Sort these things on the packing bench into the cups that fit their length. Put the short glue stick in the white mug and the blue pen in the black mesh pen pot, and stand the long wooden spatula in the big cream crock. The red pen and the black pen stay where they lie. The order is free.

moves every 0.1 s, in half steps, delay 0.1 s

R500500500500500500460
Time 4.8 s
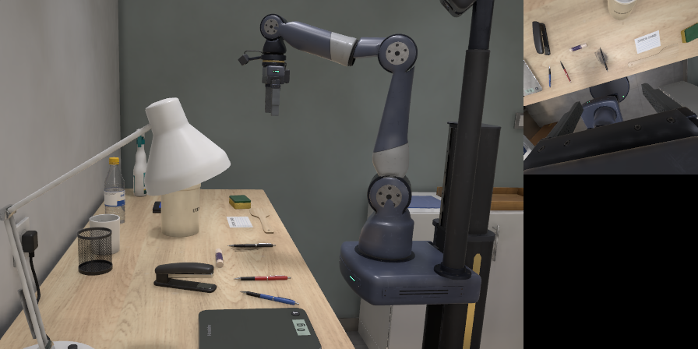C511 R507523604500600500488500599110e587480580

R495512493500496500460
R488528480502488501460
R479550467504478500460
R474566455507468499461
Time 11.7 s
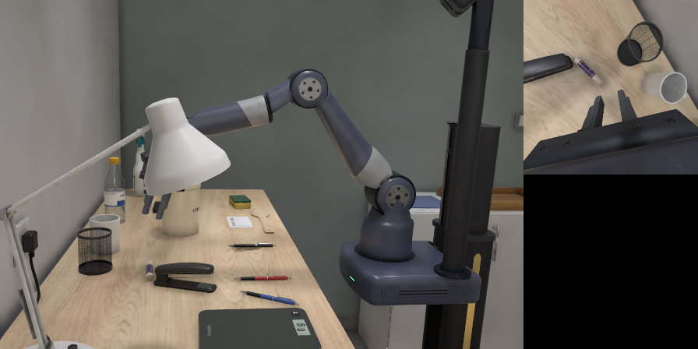C511 R432589556474596487405478523032e529503572

R495556475487456477500
R500558482486458479500
R503556486486462484500
R504548488487470486500
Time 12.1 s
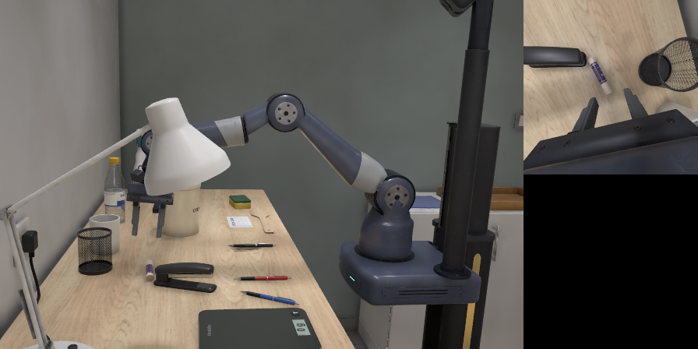C511 R430601551497596473400495493049e515519573

R506540492489476490500
R505530496492484494500
R503516499495492497500
hold
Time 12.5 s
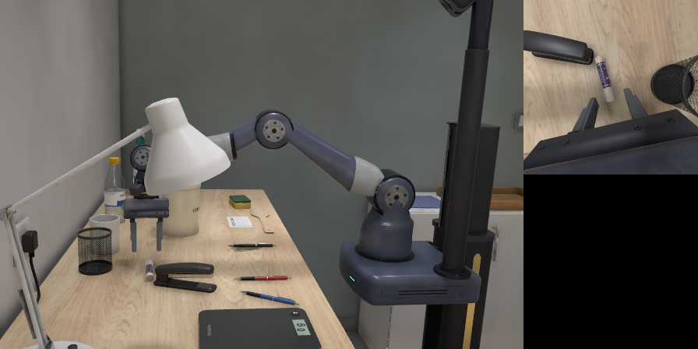C511 R431609549508594467403500477049e508530574

R502498501
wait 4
R503498499
hold
hold
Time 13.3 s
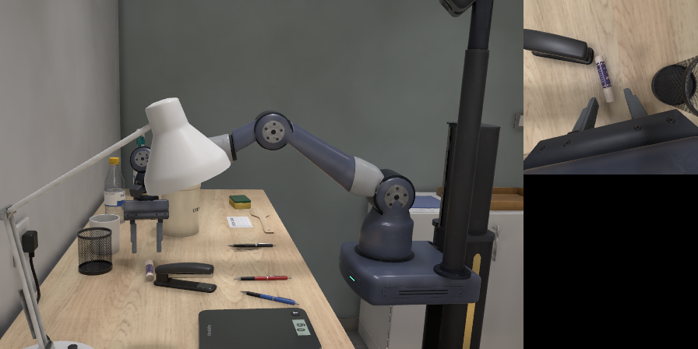C511 R431610549508594467403500477049e508531574

hold
R504510500
R507524499
R510532498500498500500
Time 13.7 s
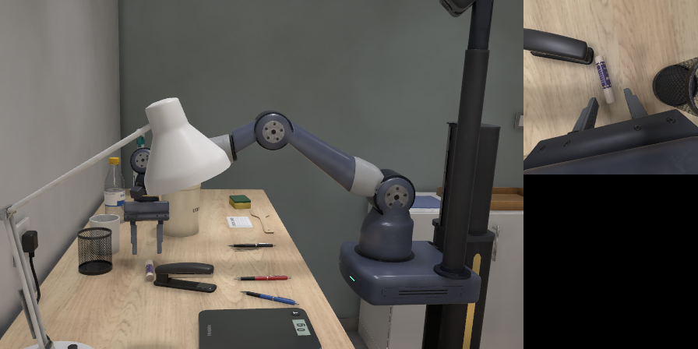C511 R432611549508594467403500477049e508531574

R510532498
R507526499
R504518500
R503510499
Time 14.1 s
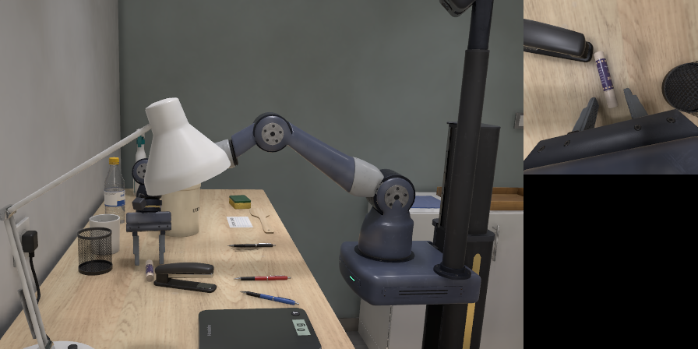C511 R433618549508594467403500476049e507532573

hold
R502498501
R501496503500500500460
R501498503500500500460
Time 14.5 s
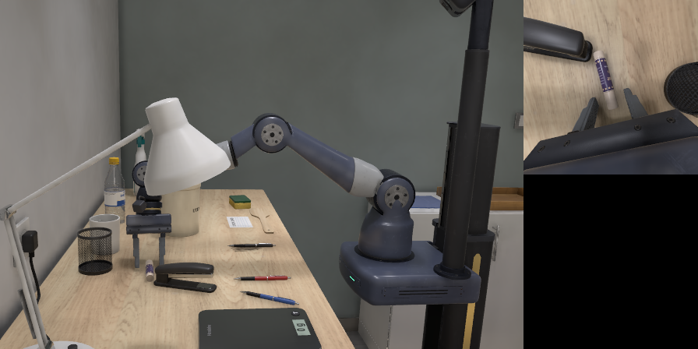C511 R433619548508594467403500476049e507532573

R502498501500500500460
R502498501500500500461
hold
hold
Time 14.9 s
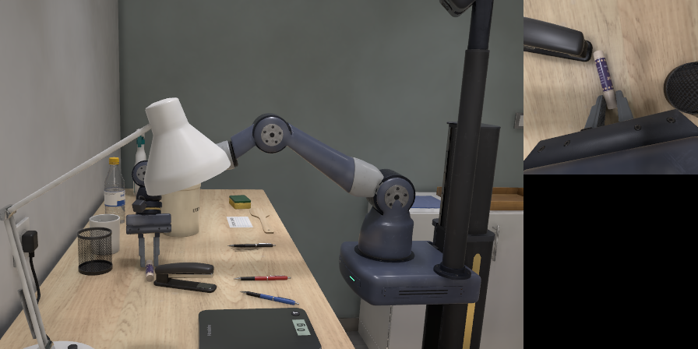C511 R433619548509594467403500476018e507533573

hold
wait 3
R502476501501500503500
R498452504503498506500
R486436513511492514500
